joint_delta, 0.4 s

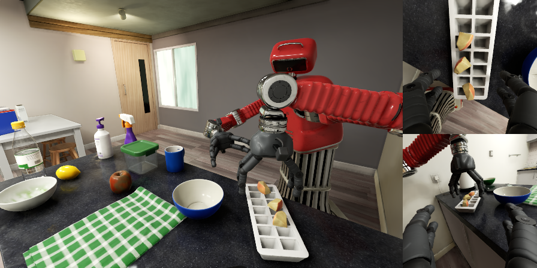R joints 85 -21 -74 56 131 -40 25, 444 433 75, -34 93 -11, 94 32 -13, 126, tips 18 -74 147, 18 74 147, -18 74 147, -18 -74 147. L joints 90 104 -60 104 -83 101 2, 372 609 64, 0 0 -100, 100 -1 0, 110, tips 18 63 146, 18 -63 146, -18 -63 146, -18 63 146. Torso joints 170. Camera 487 1031 335, 10 -95 -30, -99 -10 -3

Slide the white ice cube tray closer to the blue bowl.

R500500500501500500500500i500500500m500500500r500500500 L493501489503497482501492t500494500i500504500m500504500r500495500
